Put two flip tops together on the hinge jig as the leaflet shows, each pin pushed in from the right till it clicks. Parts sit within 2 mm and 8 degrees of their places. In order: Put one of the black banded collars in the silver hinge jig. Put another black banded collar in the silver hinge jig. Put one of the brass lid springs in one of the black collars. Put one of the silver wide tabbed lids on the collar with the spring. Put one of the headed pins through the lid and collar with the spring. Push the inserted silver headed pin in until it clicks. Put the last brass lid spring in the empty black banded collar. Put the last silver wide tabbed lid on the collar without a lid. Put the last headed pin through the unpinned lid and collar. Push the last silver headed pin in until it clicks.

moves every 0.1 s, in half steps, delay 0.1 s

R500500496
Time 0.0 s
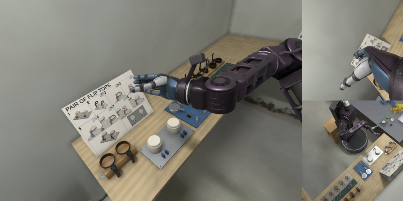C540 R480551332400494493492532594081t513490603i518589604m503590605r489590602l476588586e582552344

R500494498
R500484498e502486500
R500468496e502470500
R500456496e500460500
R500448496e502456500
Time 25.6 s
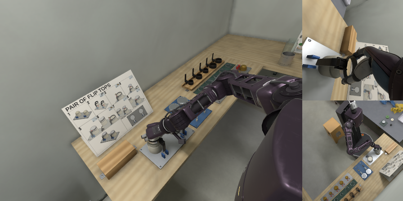C540 R482644357487586549404500474064t512500605i520577606m505577606r492535547l482535542e565592378

hold
hold
R498514500496498500500
R498526500494494500500
R500532498
R500532498498498500500
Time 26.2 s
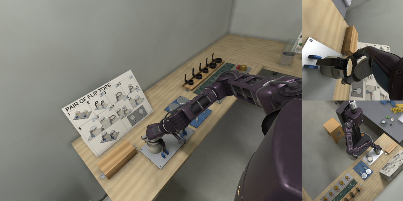C540 R481647358486587546404499472064t512500605i520577606m505577606r492535547l482535542e566593378

R500526498
R500520498
R500512498
R500504498
hold
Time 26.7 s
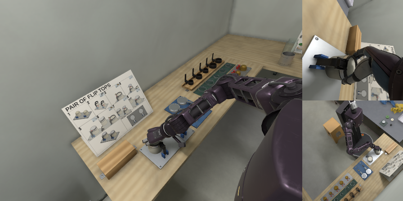C540 R481653357485588545404499471064t512500605i520577606m505577605r492535547l482535542e566596377

hold
Rt501520500i499491500m500489499
Rt501500500i501500500m500499500
Rt500498500i500502500m500502500
Rt500497500i500504500m500504500
Rt500494499i500508500m500510500r500500501l500500501
Rt501493499m500510500r500498503l500498504
Rt501496499i500505499m500506499r500499505l500499503
Rm500501500l501498505
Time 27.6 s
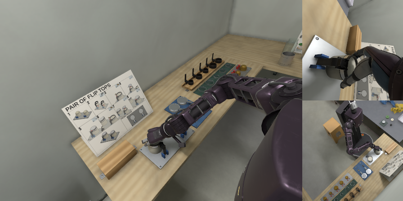C540 R482653357486588545404499471081t512491604i520586605m505588605r492534550l481534545e566596377

R500488498r500500502
R500468498r500500502l501499503
R500450498
R498442498r500500502l500500501
R498454498r500500502l500500501
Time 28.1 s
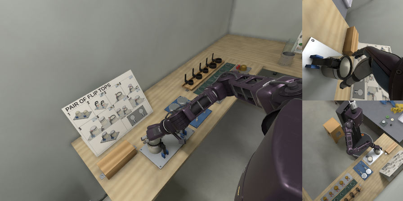C540 R482645357485588545404499471081t513491604i520587605m505588606r492534554l482533549e566592379

R500474498
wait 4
R498500498
hold
hold
hold
Ri499500500m500499500
R500500496t500499500i498501500m499485499
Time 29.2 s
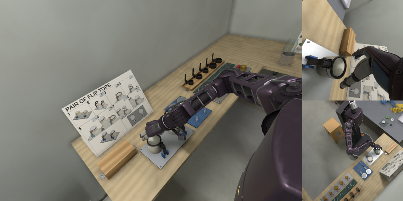C540 R481641358486588545404499471081t513491604i520587605m505588606r492534555l482532550e566591379

Ri495501500m499463487
Rt500498499i494501499m500454467
Rm501468461
Rt500499500m501486472
Ri499503499
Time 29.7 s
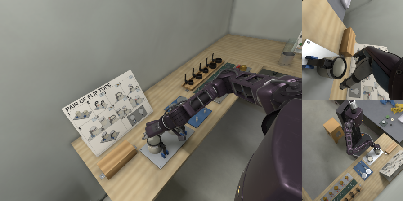C540 R481641357486588545404499471060t513489603i513586605m505537567r492534555l482532550e566591379

Rm500499496
hold
hold
hold
B500495499
B499485497
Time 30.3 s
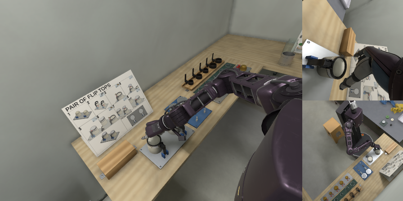C540 R481641357486588545404499471061t513490603i513589604m505536563r492534555l482532550e566591379

B498474495
B498465493
B497457491
B496451490
B496446490
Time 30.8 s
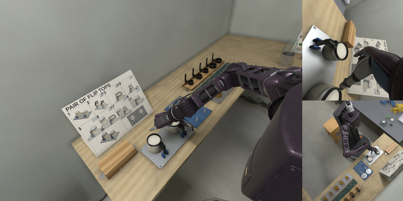C540 R495642373487588546404499474061t513490603i513589604m505536563r492534555l482532550e583591395

R500498498 B496443489
B496442488
B496443488
B497446489
B497453491
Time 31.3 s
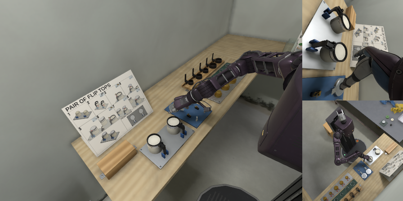C540 R521641399489588546402499478061t513490603i513589604m505536563r492534555l482532550e609591417

B497460492
B498468494
B499477495
B499488498
hold
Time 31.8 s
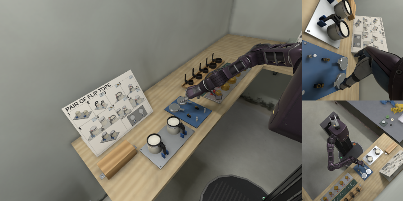C540 R536641414490588546402499480061t513490603i513589604m505536563r492534555l482532550e622591428

hold
hold
hold
hold
R500506494504486502500t500516501i500489501
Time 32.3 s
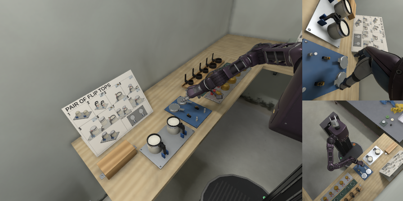C540 R536641414490588547402499480061t513490603i513589604m505536563r492534555l482532550e622591428

R500512488510472504500
R500516488512464506500t500513500i500487500
R500516490510464506500t500511500i500487500
R502516490510464506500t500514500i500486500
R500516490510464506500t500514500i500487500
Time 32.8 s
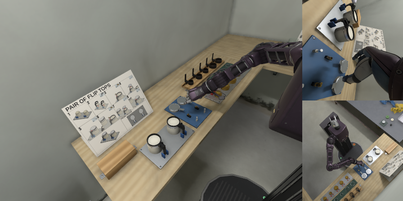C540 R535645412474583549411498455032t513509605i513570605m505536563r492534555l482532550e626590428

R500516490510466506500t500510500i500488500
R500518490510468506500i500493500
R500528486510472504500t500500499i500497500m500500499r500500499l500500499
R497538482508478504500t500502500i500497500r500500501l500501500
R495548476502488502500t500502500r500501500
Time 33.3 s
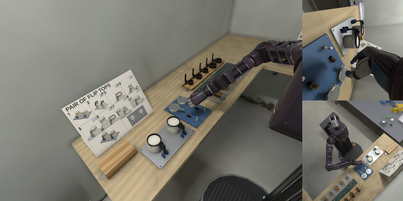C540 R535651409456577546427500432014t513521604i513557605m505536562r492534555l482533550e626590427

R495548478500496500500t500502500m500500499r500500499l500500499
R496534484m500500501r500499500l500499500
R498514492t500502499i500497499m500500499r500500499l500500499
Rt500502500i500498500m500500501r500500501l500500501
R500500498t500502500i500498500m500500499r500501499l501500499
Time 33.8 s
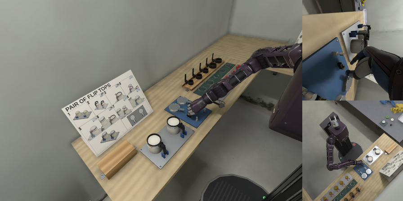C540 R534659405454577545429500429009t513524604i513553605m505536561r492534555l482533549e625596425

Ri500499500m500500499
Rt499500500i499501500m500500501r500500501l500500501
Rl500500501
Rt500499500
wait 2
R500512498502496500500
R498526498502492500500
R498526498
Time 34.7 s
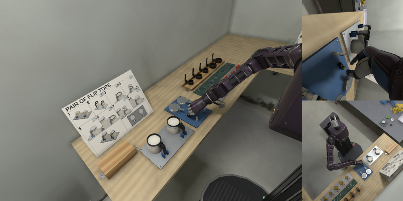C540 R534661405454576545431500428009t513524604i513554605m505536562r492534556l482533550e624597425

R500520498
R500512498
hold
hold
hold
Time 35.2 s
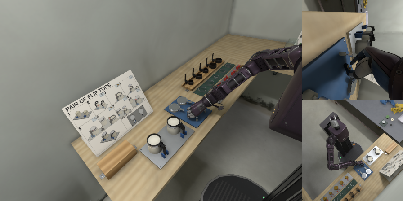C540 R534665405453576544432500427009t513524604i513554605m505536562r492534556l482533550e624598424

Rt500504500i501496500
hold
Ri501495500
Rt500503500i500496500
Rt500503500i500496500
Rt500503500
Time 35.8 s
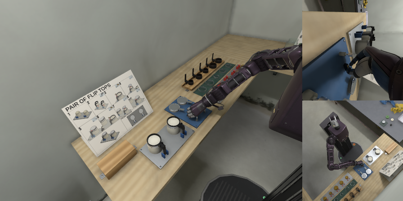C540 R534665405453576544432500427000t513529604i514548605m505536562r492534556l482533550e624598424

Rt500501500
Rt500502499i500497499m500500498r500500498l500500499
Rl500500498
Rm500500498r500500498
Rt500502500m500500498
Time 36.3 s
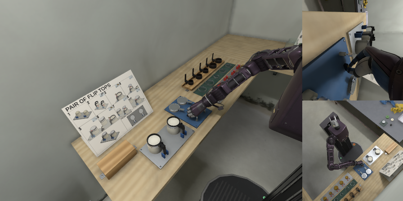C540 R534665406453576544432500427000t513530604i514546605m505536561r492534554l482533548e624598424

Rr500500499
Rl500501499
R500498498
R500490498
R500482498
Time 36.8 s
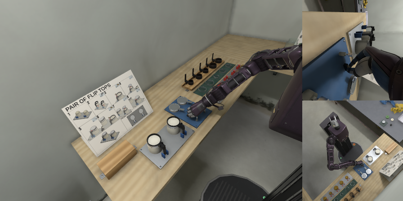C540 R534664405453576544432500427000t513530604i514546605m505536559r492534553l482534547e624598424

R498474496
R496464492
R490442486
R483426478
R471422461498500498500e466464517
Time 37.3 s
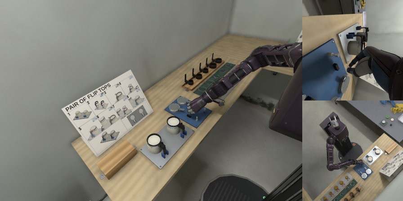C540 R532651403453576544432500427000t513530604i514546605m505536559r492534553l482534547e623592427

R458430443496500496500e444474512
R446454427492502494500e426496498
R440478418490504494500e414516484
R434490414490504494500
R436494414490504492500
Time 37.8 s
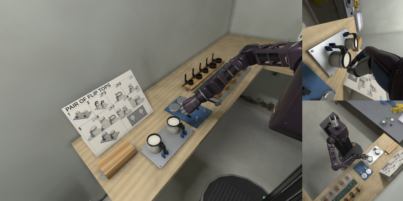C540 R518641385457581540430498428000t513530604i514546605m505536559r492534553l482534547e603591425

R436496412490504492500
R435496410490504494500
R438496412490504494500
R438496414490504494500
R438498416490504494500e422506438
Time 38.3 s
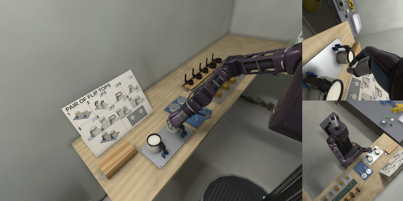C540 R502641362465587533427497431000t513530604i514546605m505536559r492534553l482534547e579597411

R442500422490504494500
R456506437492504496500
R471512457494502498500
R485512478
hold
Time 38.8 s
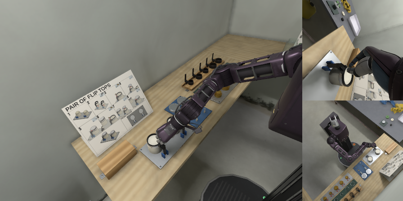C540 R491643348469591528425495434000t513530604i514546605m505536559r492534553l482534547e568599399

hold
R502500500
hold
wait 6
R502506500
R502514500
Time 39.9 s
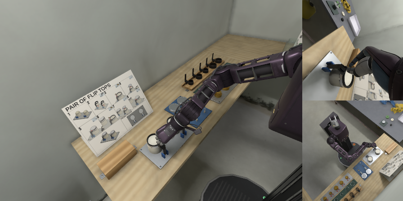C540 R492643348468591528426495433000t513530604i514546605m505536559r492534553l482534547e568599399

R502518500
R502516498
R502512498
R500508498
R498504500
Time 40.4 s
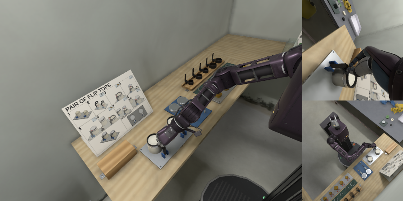C540 R492647348468591528426495433000t513530604i514546605m505536559r492534553l482534547e569601399

hold
R498500500
hold
hold
Ri500499500
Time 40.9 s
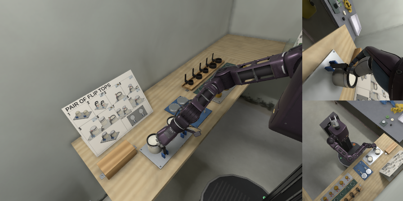C540 R491647348468591528426495433000t513530604i514546605m505536559r492534553l482534547e569601399

Rt500501500
Rt500499500i500501500
Rt500496500i500503500
Rt500495500i500504500
hold
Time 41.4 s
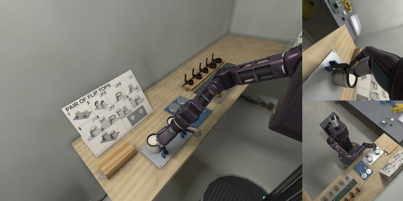C540 R491647348468591528426495433001t513528604i514547605m505536559r492534553l482534547e569601399

Rt500499500i499504500
Ri499504500
Ri499504500
R500494500
R500486500m500500502r500500501l500500501
